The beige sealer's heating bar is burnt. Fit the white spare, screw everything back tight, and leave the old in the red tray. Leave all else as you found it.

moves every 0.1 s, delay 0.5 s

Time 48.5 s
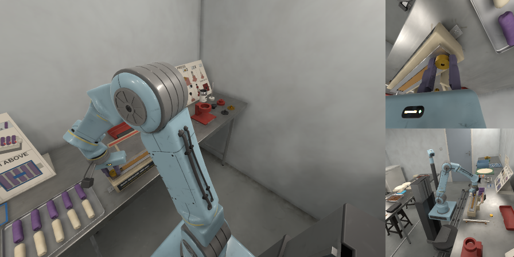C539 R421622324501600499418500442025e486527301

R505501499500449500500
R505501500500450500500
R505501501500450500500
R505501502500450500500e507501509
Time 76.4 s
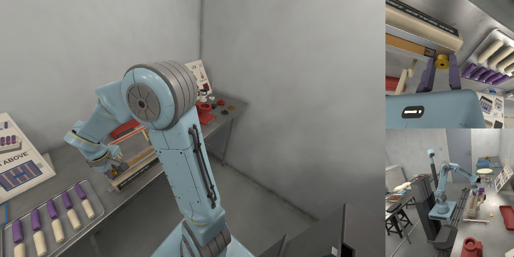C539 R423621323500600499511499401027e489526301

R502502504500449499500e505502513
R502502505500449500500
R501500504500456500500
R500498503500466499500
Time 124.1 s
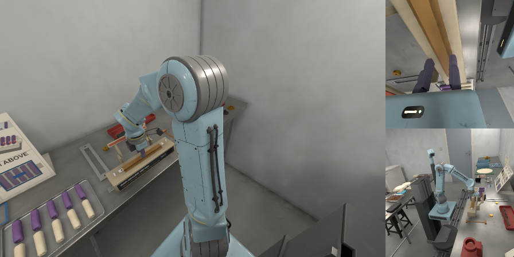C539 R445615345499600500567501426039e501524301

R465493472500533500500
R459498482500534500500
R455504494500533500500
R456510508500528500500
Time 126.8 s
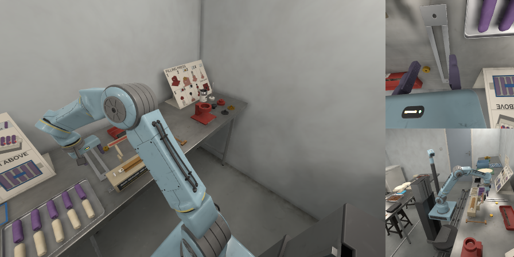C539 R386624342501600500443500418062e460545322

R501510503e499503503
Re501501501
R501501501
hold
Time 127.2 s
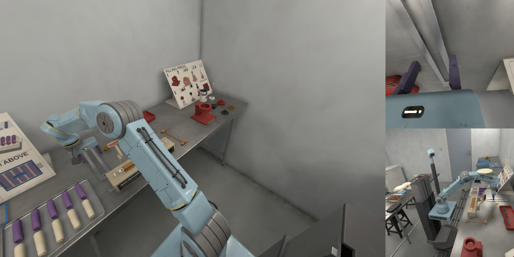C539 R375638351501600499434500425062e449558328

R500500500500500500460
R500500500500500500460
R500500500500500500460
R500500500500500500460
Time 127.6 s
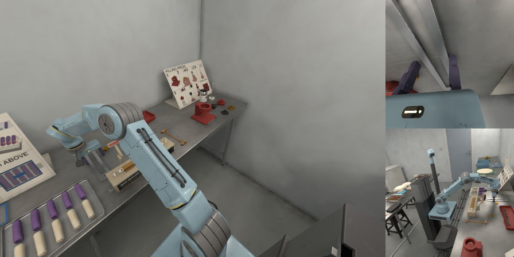C539 R376639351500600500434500425062e449559329

R500500500500500500490
R500500499500500500490
R500500499500500500490
hold
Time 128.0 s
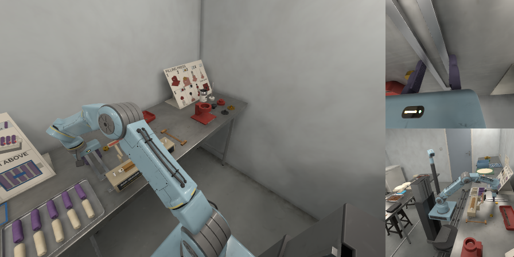C539 R376639351500600500434500425048e449559329

hold
hold
hold
R500492500
R500483500
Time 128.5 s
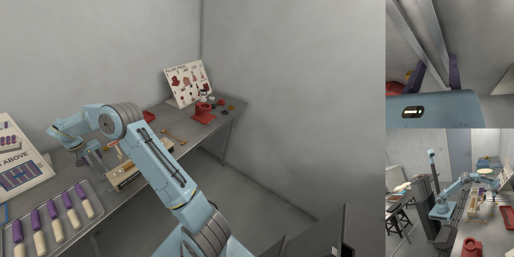C539 R376639351500600500434500425047e449559329

R500468500
R502456498501499500500
R511452489501494500500
R520457479500487500500
R529468471500481500500
R535478465500477499500
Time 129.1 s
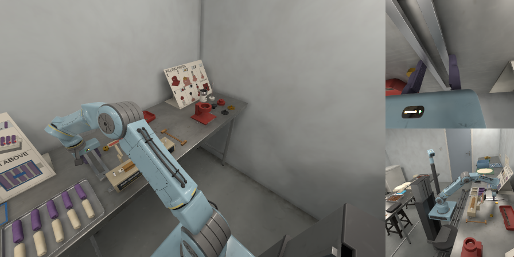C539 R376634351500600499434500425047e450557328

R539486463500476499500e538470483
R540490463500475499500
R545492469500472499500
R548495476500470499500
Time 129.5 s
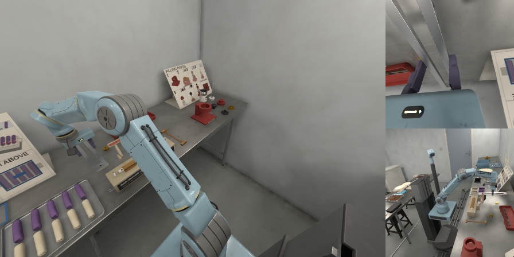C539 R382616345500600500445500416047e461545321

R552498489499469500500
R553501501499468500500
R552504514500469499500
R548507524501472499500
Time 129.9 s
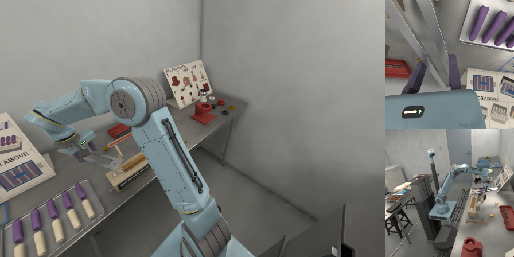C539 R401609328500600501486501401047e478532312

R545508530500474499500
R544508532500475500500
R541509531500477500500
R537510528500479500500
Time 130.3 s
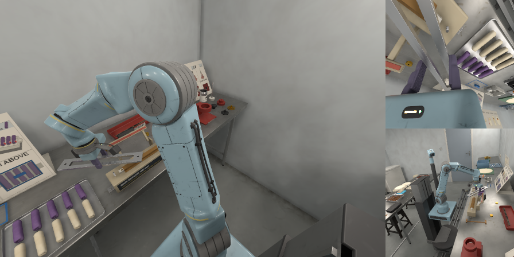C539 R424610328500600500533500406047e494525303

R525512519500486500500
R511512509501494500500e504502510
R502508502
hold
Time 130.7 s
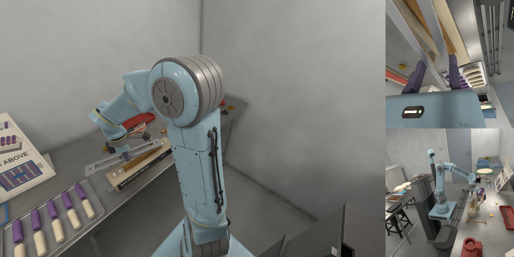C539 R440613340500600500562500422047e501524299

R500500499500500500500
hold
hold
R499501500
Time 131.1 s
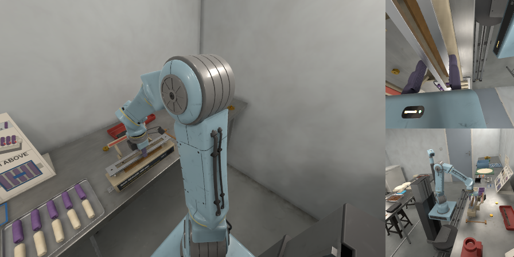C539 R449619347500600500575500433047e504524302

R499502500
R500503500
R501503500
R501504500
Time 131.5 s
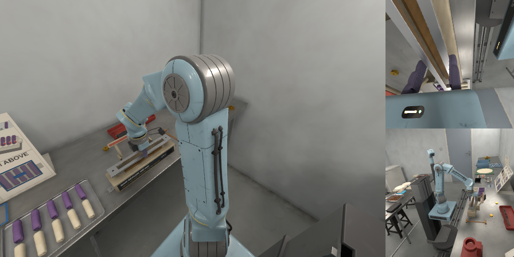C539 R449619346500600500575500433047e503524303

R501505501
hold
hold
hold
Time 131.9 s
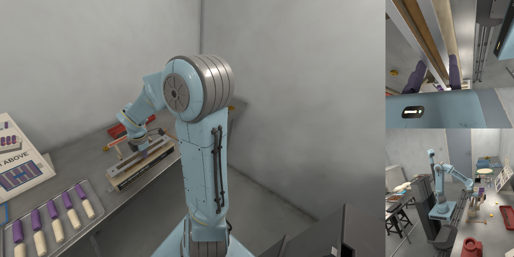C539 R449620347499600500575501434047e503524303

R502502500503500502500
R502504500505500504500
R502504500503501504500
R502503500501501501500
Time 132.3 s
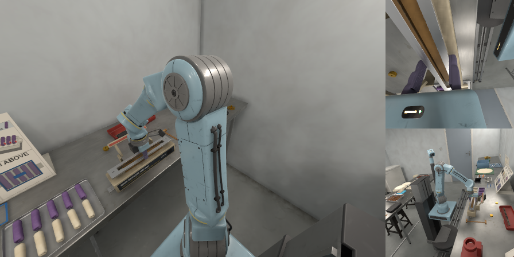C539 R449621346500600500575500434047e503525305

R501502501
R499502502
R499502502499501498500
R500502501498501497500
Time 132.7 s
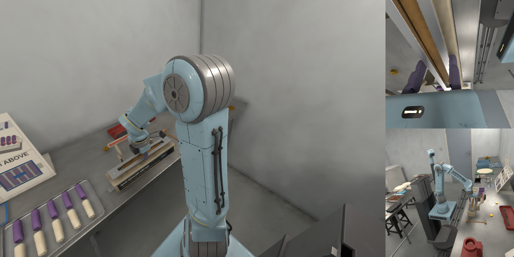C539 R449623346495600504575507434047e504524302

R501503501498501497500
R501504500498501498500
hold
hold
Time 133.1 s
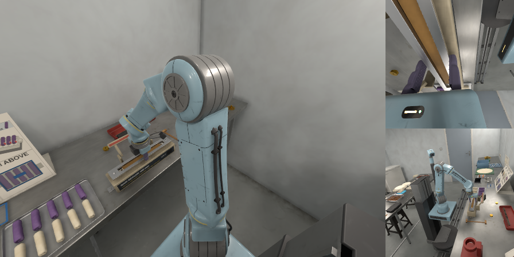C539 R449624347497600503575504434047e503524304

R501502500500500499515
hold
hold
hold
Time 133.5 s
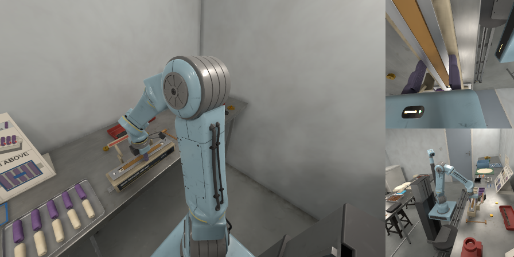C539 R449624347499600500575501434047e503525307

hold
hold
R502495499
R503488498
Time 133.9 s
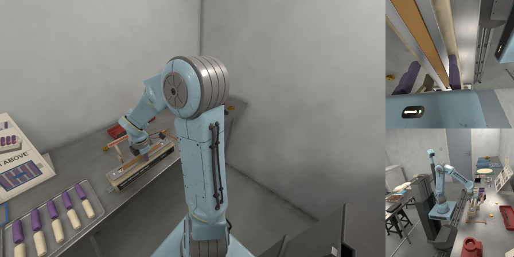C539 R449625346500600500575500434062e502525307

R502475498
R499463499
R494454500
R487454502500501500478
R474462504
R460472506499501500500
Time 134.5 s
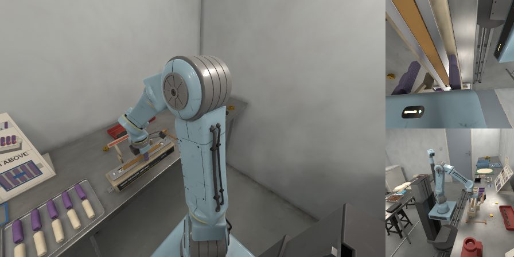C539 R450619346500600500575500434062e503524302

R451484508499501500500
R448493509
R449501512500501500500
R450506516500502500500
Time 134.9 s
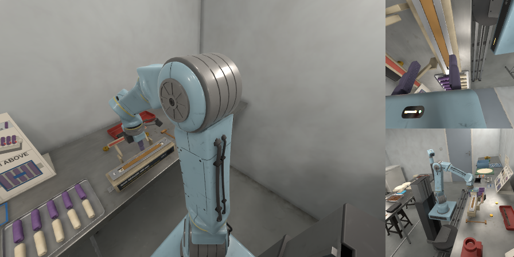C539 R446602347500600501574501433058e503523296

R452510521
R454514524500501500500
R458518527
R460522528501501501500
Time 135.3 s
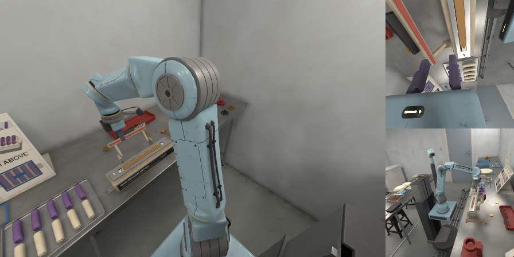C539 R425596350500600500574500432040e494529314

R465528527
R469533524500501500500
R479539517500501500500e480528520
R491541508e492519516
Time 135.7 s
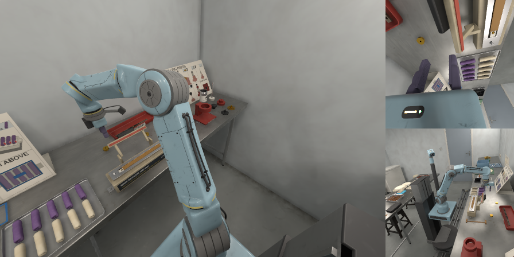C539 R405601359501600500572499431040e477541329

R499532503
R499521501
R500509500
hold
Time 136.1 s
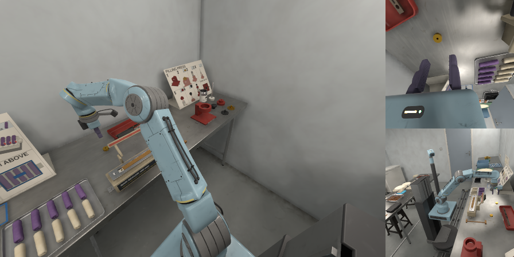C539 R390616370501600500571499429040e465554338

hold
hold
hold
hold
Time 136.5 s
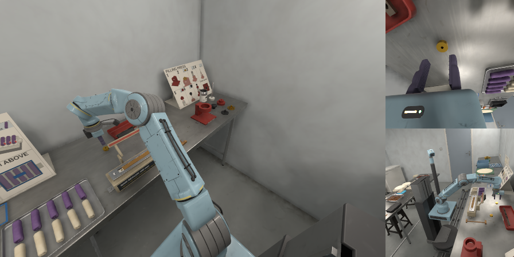C539 R389626370500600500571500429040e463557341

hold
R500505500
R500510500
R500518501
R500524501
R499523501
R499518501
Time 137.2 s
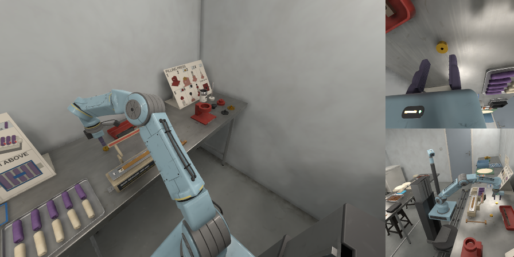C539 R389627370500600500571500429040e464557341

R499511501
R498505502
hold
hold
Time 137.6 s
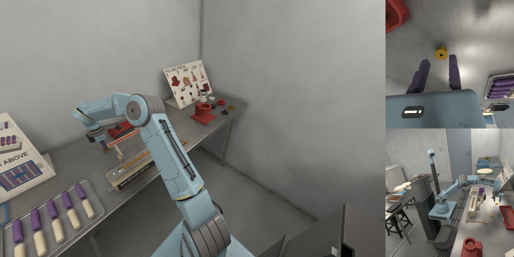C539 R389634371500600500571500429040e463560343

R500500500
R500500500500500500460
hold
hold
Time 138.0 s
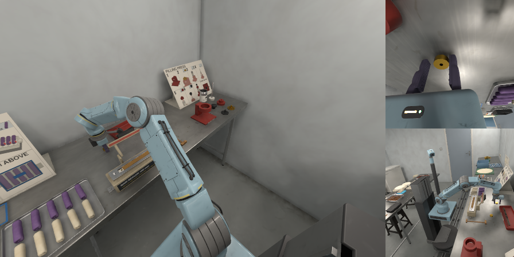C539 R389639371500600500571500429040e462562344

hold
hold
hold
hold
hold
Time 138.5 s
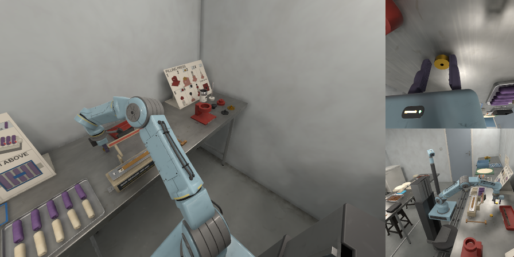C539 R389639371500600500571500429028e461562344

R500493500
R500485498500498500500
R504476489500489500500
R510470478500478500500
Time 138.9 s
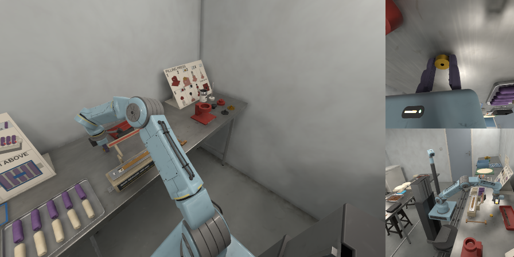C539 R389639371500600500571500429027e461562344

R515468467500467500500
R518472460500460500500e526473487
R522475456500459499500e528474486
R526476456500462499500
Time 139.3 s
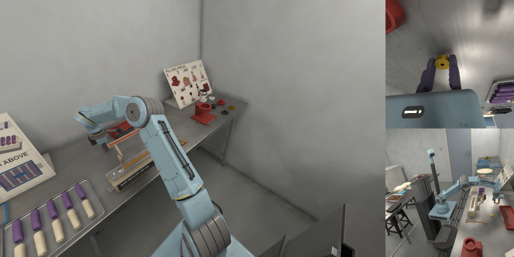C539 R389633369500600500575500434027e463559342

R530481459499470499500
R536486461499477499500
R541491464499486500500
R543497467499494500500
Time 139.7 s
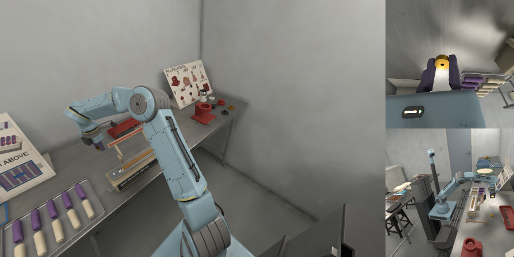C539 R396621356500600501597501476027e474547336

R542503471
R535508476e524485475
R521512487
R508513496
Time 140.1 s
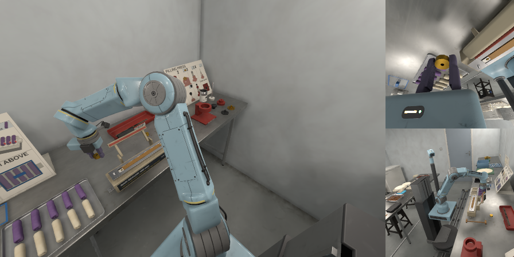C539 R409614338500600501598500518027e488535326

R500511500
R500507500
R500505500
R500507500
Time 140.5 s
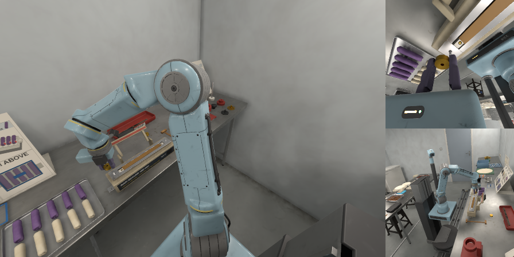C539 R426615327500600500598500521027e498529316

R500510500
R500512500
R500511501
hold
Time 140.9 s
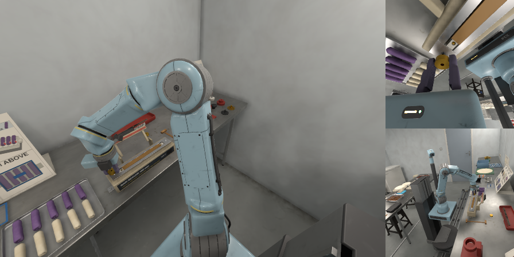C539 R426619327499600500598501521027e498529317

hold
hold
R501500499500516500500
R501500497500532500500
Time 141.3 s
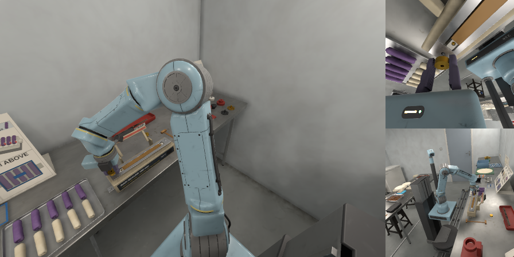C539 R426620326499600500598501520027e497530318

R500499496500544500500
R499499495500550500500
R498499495500554500500
R497499495500554500500
